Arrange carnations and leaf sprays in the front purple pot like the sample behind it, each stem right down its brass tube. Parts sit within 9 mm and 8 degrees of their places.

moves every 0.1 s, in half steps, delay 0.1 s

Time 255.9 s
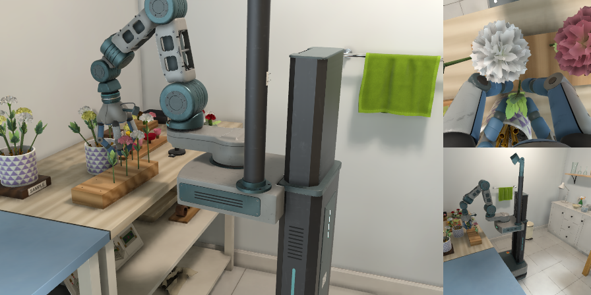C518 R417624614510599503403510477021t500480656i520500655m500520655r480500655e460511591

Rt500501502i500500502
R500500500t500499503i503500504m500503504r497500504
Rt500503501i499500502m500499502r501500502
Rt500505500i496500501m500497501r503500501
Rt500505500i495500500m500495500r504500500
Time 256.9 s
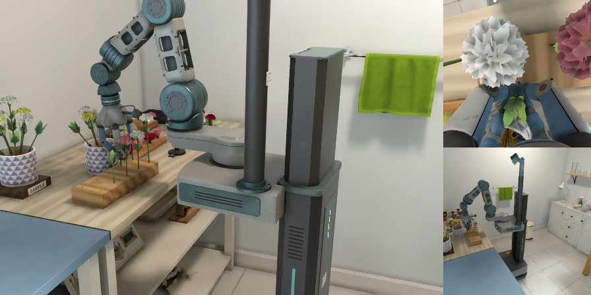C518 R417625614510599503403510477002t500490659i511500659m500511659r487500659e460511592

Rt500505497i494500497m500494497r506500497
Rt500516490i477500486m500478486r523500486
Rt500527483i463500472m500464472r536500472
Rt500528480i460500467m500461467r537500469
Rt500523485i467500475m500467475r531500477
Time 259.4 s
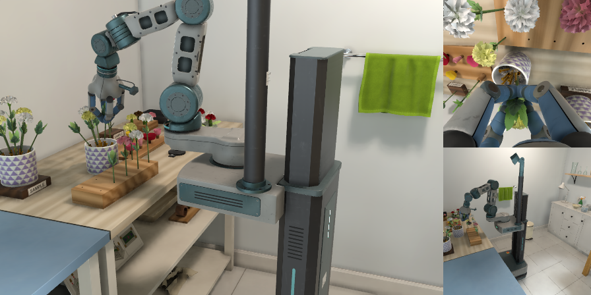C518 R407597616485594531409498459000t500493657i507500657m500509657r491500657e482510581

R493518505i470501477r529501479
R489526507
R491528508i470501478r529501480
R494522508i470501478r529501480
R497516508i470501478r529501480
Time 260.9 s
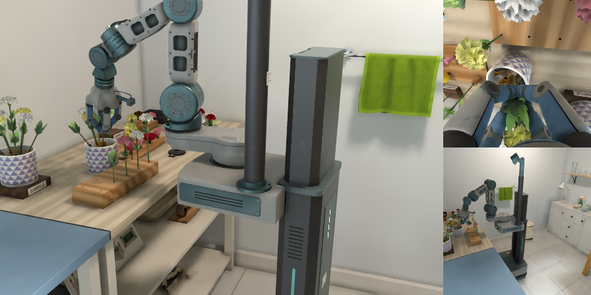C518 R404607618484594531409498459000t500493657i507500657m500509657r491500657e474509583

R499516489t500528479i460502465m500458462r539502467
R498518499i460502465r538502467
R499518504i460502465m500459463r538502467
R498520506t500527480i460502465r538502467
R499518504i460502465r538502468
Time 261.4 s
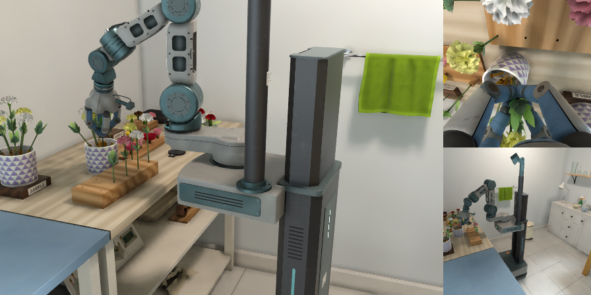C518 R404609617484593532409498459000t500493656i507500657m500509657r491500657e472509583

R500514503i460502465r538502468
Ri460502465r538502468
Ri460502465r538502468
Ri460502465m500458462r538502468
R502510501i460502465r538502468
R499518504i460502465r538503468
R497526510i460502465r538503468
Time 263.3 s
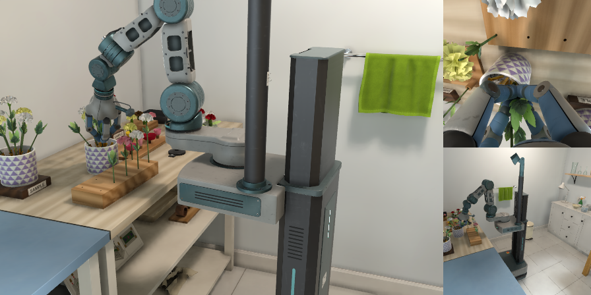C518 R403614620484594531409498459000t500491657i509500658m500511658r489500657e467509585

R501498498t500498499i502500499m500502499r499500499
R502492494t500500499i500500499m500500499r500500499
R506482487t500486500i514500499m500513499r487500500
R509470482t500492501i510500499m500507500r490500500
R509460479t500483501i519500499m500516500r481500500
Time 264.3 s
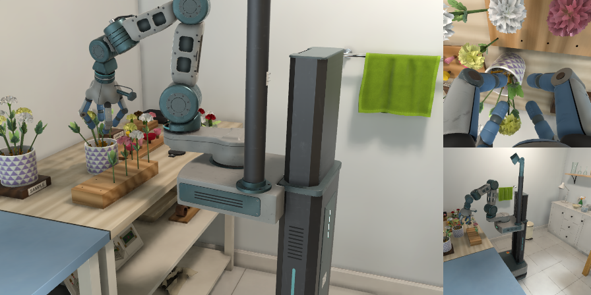C518 R407599612484594530410498457049t500466658i534500657m500534658r466500657e480510581

R563436511480488489500
R577452538473490486500
R582470557467494484500
R578482562465498483500
R565494559471500485500
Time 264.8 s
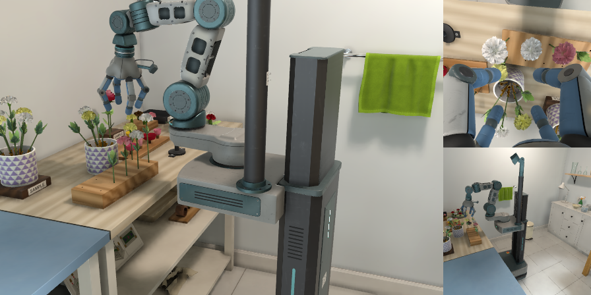C518 R424586618492599508413497450076t500453658i547500657m500547658r453500658e495513583

R549502551477502490500
R526504531487504494500
R510502513494502498500
hold
hold
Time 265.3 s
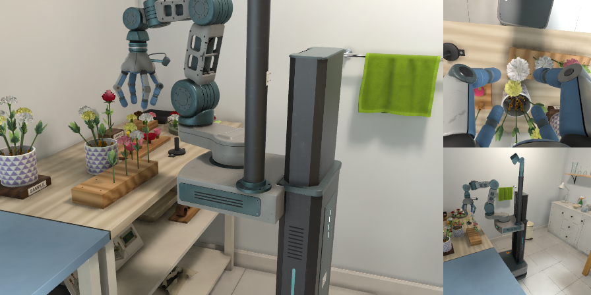C518 R433586626498600494413495452076t500453658i547500657m500548658r453500658e492511589

hold
R485522503500500497500t500503499i496500499m500495499r505500499
R471544508498500496500t500513497i481500496m500480495r520500495
R462560513498500493500t500504499i495500499m500495499r505500499
R465564516498502493500t500514496i480500494m500480494r520500494
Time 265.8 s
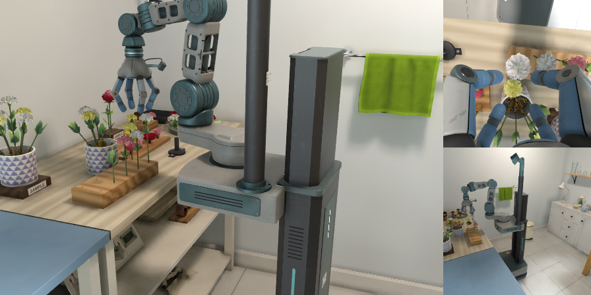C518 R429592627500600493412497452058t500460656i538500655m500537655r463500655e488510591

R471560510497502495500t500496501i506500502m500507502r493500502
R479550507t500495502
R489538504500500500500
R499528502
R500526500
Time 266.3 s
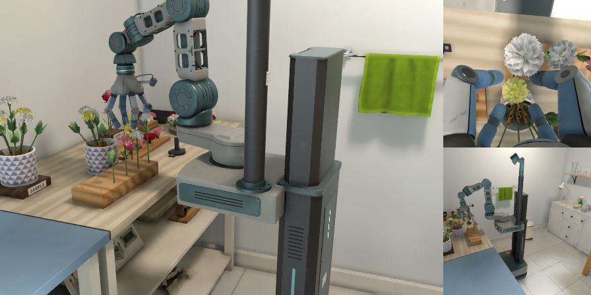C518 R424606629504599491412499453066t500458657i541500657m500542657r458500657e475509600

R500526500
R500526500t500506498i491500498m500491498r509500498
R500526500t500504500i496500500m500496500r504500500
R500526500t500504501i496500501m500497501r503500501
R500526500t500508501i498500501m500498501r502500501
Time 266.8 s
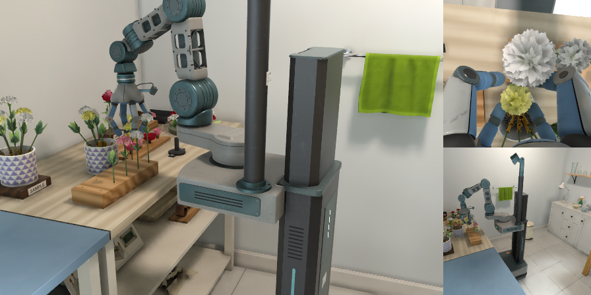C518 R424613629504600491412499453057t500462657i537500657m500538657r462500657e472510602

R500524500t500504501i496500501m500497501r503500501
R500524500t500509500i490500500m500490500r510500500
R500526500t500505500i495500500m500489500r510500500
R500526500t500511500i490500500m500488500r510500500
R500526500t500513500i488500500m500488500r512500500
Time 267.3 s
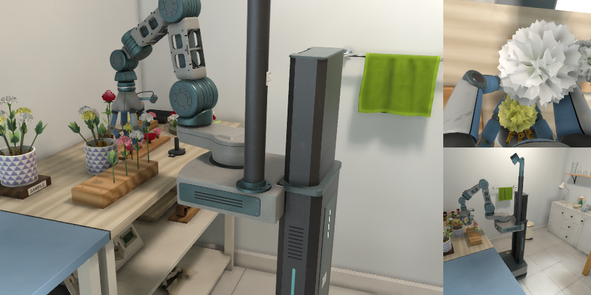C518 R424620629504600491412499453035t500473658i529500658m500527658r473500657e469510604

R501524498t500506500i488500500m500490500r511500500
R501516498t500506500i494500500m500495500r505500500
Rt500504498i496500498m500496498r503500498
Rt500511496i488500494m500488494r512500494
Rt500504498i494500497m500494497r506500497
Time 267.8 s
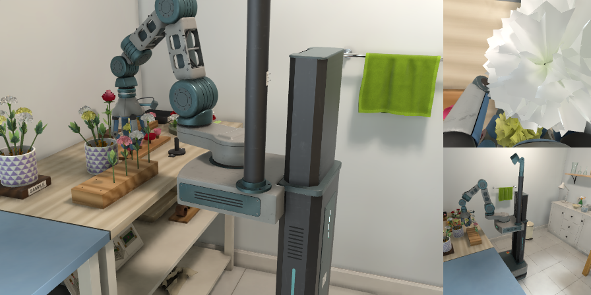C518 R424623629504600491412499453014t500484657i517500657m500517657r483500657e467511606

Rt500510495i484500492m500484492r517500492
Rt500501502i501500503m500501503r499500503
Rt500498503i504500504m500505504r493500504
Rt500505497i491500495m500492495r509500495
Rt500520487i470500479m500471480r529500480
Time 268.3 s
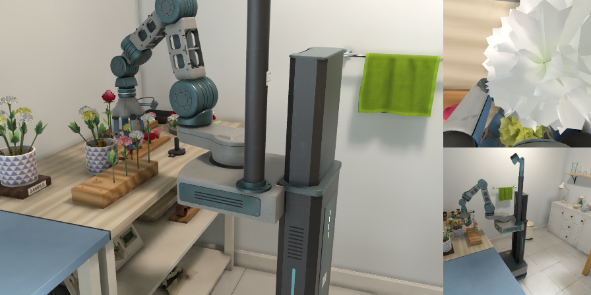C518 R424623629504600491412499453004t500489656i512500656m500512656r487500656e467511605

Rt500526481i461500468m500461469r539500469
Ri466500472m500465471r535500471
Rt500521486i470500476m500468475r532500475
Rt500516490i477500484m500474482r526500482
Rt500515491i478500485m500475483r525500483
hold
Rm500475482
hold
R500488500
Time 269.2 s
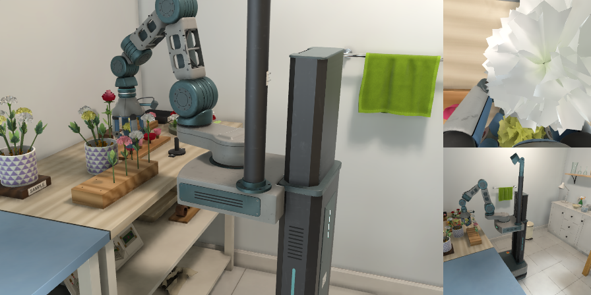C518 R424623629503600491412499453000t500492655i508500654m500509655r491500654e467511605

R500468500
R500446500
R502428501502504504500
R500420503503510510500t500517490i476500483m500473480r527500481
R499418504504520518500t500519487i472500479m500469476r530500477
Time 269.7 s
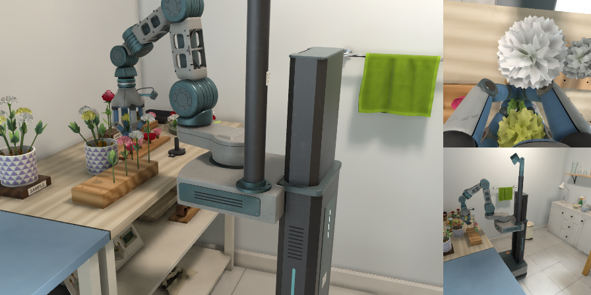C518 R424611629501600492411497454000t500492655i508500654m500509655r491500654e477509599

R494422508501526521500t500522485i469500475m500466472r534500473
R489426511497530520500t500523483i468500473m500465469r535500470
R481434518492532517500i468500474r535500471
R473440525490534513500
R465450528485534509500
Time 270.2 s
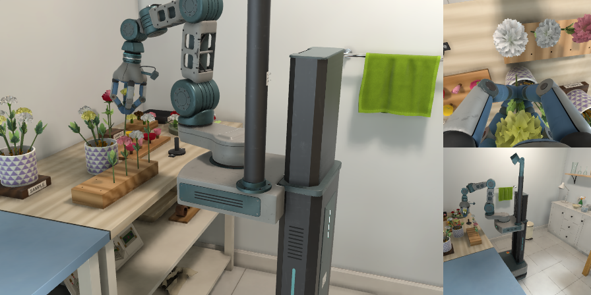C518 R421593632484598494405483475000t500493654i507500654m500509655r491500654e486510593

R456464534482534504500
R449486542480532499500
R445512543479530494500
R450534537480528489500
R459548526482522488500
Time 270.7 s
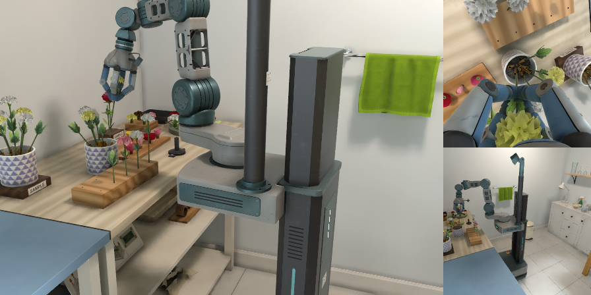C518 R409586641480597485402480507000t500493654i507500654m500509655r491500654e474510607

R473542515486516492500t500522484i469500475m499464469r535500470
R488522506t500517488i475500481m499469475r530500477
R497504500t500514491i480500486m499474481r526500482
Rm499474480
Rm499474481
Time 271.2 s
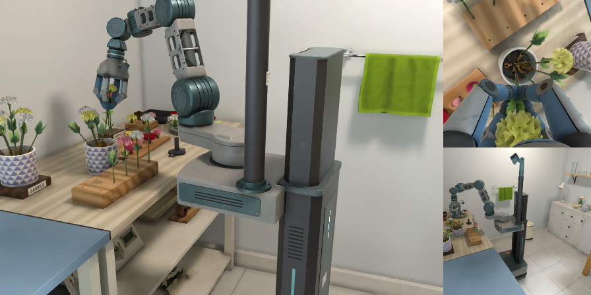C518 R403593644484596477403488521000t500492654i507500654m500509655r491500655e465514617

R500502500m499473480
R500512503m499473480
R498524506m499473480
R496530505m498473480
R497526500m498473480
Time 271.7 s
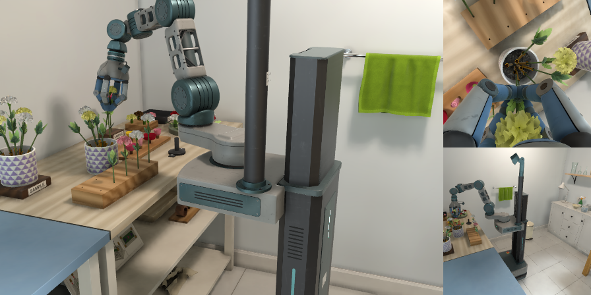C518 R403597645483596477403488521000t500492654i507500654m500509655r491500655e464514617

R498520496m498473480
R498514496i480500487m498473480r526500481
R498510499t499515491m498473480
R497508500t499515491m498473480
R497508500t499515491m498473480
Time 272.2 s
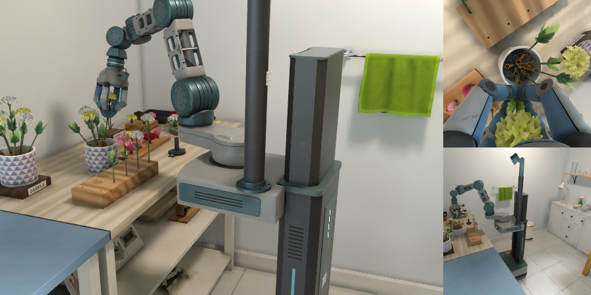C518 R402601644483596477403488520000t500492655i508500654m500509655r491500655e464514617

R497508500t499515490m498473480
R498508499t499515490m498473480
R498508499t499515490m498473480
R497508500t499515491m498473480
R498508503t499515491m498473480
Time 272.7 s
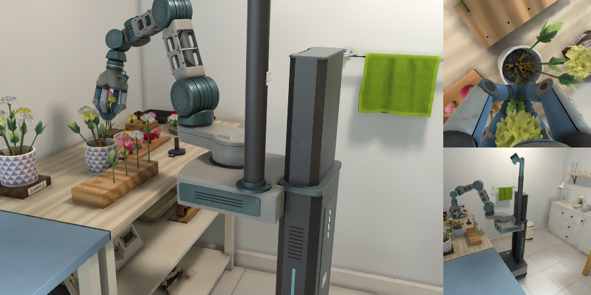C518 R402603644483596477403488520000t500492655i508500654m500509655r491500655e463515618

R498512503t499516490i478500485m498471478r528500480
R497516498t499519487i474500481m498468474r531500476
R497518495t499521485i471500478m498465470r534500472
R496520492t499522484i469500476m498464468r536500470
R498518493t499522484i470500476m498463467r536500469
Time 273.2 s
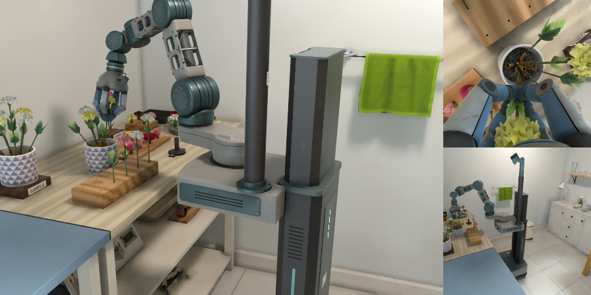C518 R402605645483596478403487521000t500493654i507500654m500509655r491500655e462515618

Rt499521485m498463467
Rt499521485m498463468
Rt499521485m498463468
Rt499521485i471500477m498463467
R497516495t499521485m498463467
R496526492t499521485m498463467
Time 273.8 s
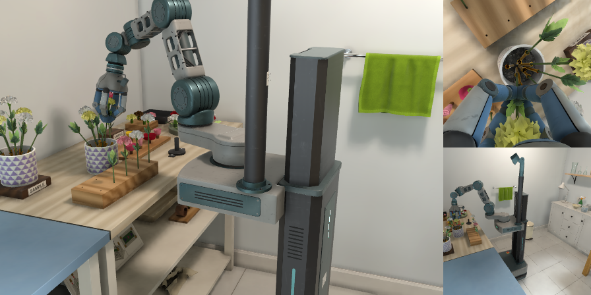C518 R401605645483596478403487520000t500493654i507500654m500509655r491500655e462515618

R496534489t499521485m498463467
R496536489500500497500t499521485m498463467
R496532489t499521485m498463467
R496528489t499521485m498463466
R496524492t499521485m498463466
